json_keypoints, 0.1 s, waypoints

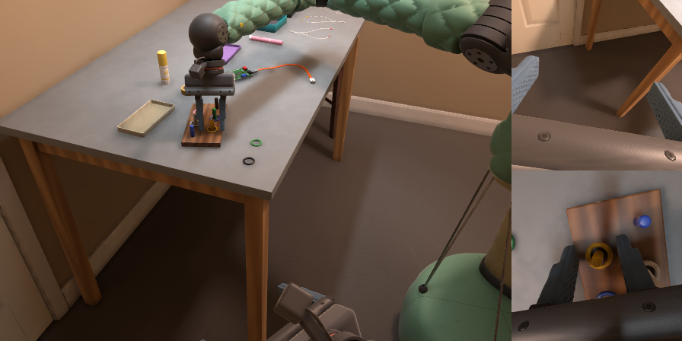R 626 -577 32, 20 28 -94, 81 -58 0, 39. L 890 -34 140, 9 -88 -47, -100 -9 -2, 110. Camera 1052 210 591, -45 -64 -62, -82 58 0
{"right": {"points": [602.5, -610.8, 144.7, 602.2, -560.2, 32.0, 650.1, -594.7, 31.8]}, "left": {"points": [879.8, 71.6, 196.5, 825.5, -39.3, 138.3, 955.0, -28.1, 141.5]}}

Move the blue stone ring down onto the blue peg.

{"right": {"points": [602.7, -611.1, 162.7, 602.4, -560.6, 49.9, 650.5, -594.9, 49.9]}, "left": {"points": [880.1, 71.4, 196.8, 825.9, -39.6, 138.8, 955.3, -28.4, 142.1]}}
